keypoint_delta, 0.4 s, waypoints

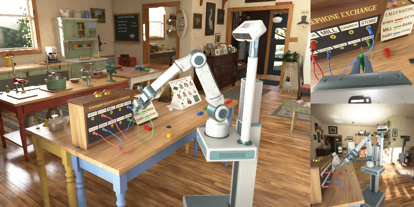R -136 524 1674, -45 70 56, 78 -1 63, 12. Base. Camera 746, 0 27 96, 100 1 0

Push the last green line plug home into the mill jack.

R409516484480494481455494472
